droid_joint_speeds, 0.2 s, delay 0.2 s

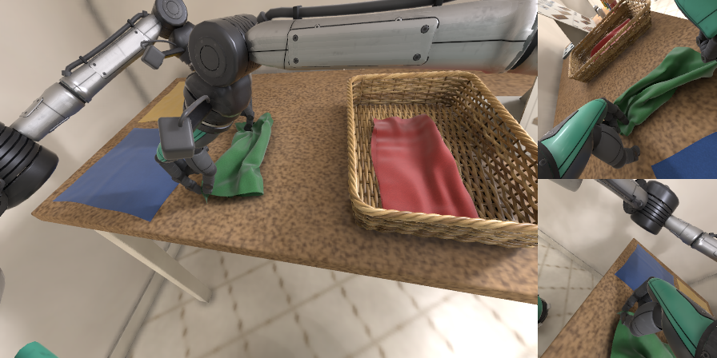R joints 125 -4 -92 85 112 -52 -14, 405 253 836, -1 -1 -100, -16 99 -1, 0, tips 14 41 123, 17 55 124, 7 45 63, -10 43 56, -22 42 51. L joints 104 57 -69 78 106 -89 -59, 604 297 820, -2 16 -99, -15 97 17, 27, tips 15 -18 124, 14 -75 125, 6 -44 74, -10 -40 66, -21 -39 60. Torso joints 82. Base. Head 22 28. Camera 242 34 1095, 59 33 -74, 35 -93 -14

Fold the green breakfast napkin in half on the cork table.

[0.00, -0.01, 0.00, -0.01, 0.00, 0.00, 0.00, 1.00, 0.000, 0.000, 0.000, 0.000, 0.000, 0.000, 0.000, 0.000, 0.000, 0.000, 0.000, 0.000, 0.000, 0.000, 0.000, -0.01, 0.01, 0.00, -0.01, 0.00, 0.00, -0.01, 0.73, 0.000, 0.000, 0.000, 0.000, 0.000, 0.000, 0.000, 0.000, 0.000, 0.000, 0.000, 0.000, 0.000, 0.000, 0.000, 0.000, 0.000, 0.000, 0.00, 0.00, 0.00]
